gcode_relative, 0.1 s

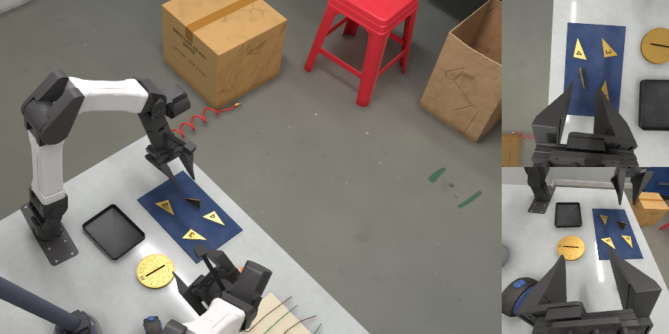R 267 -16 124, -3 85 -52, 95 18 24, 75. L 385 201 91, 11 -49 -87, -99 -3 -11, 41. Camera -88 -605 1373, 39 47 -79, 82 -56 8

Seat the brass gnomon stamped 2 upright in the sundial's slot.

T2 G91 G1 X3.6 Y-2.1 Z-4.6 A-1.7 B1.6 C3.7 S41.0
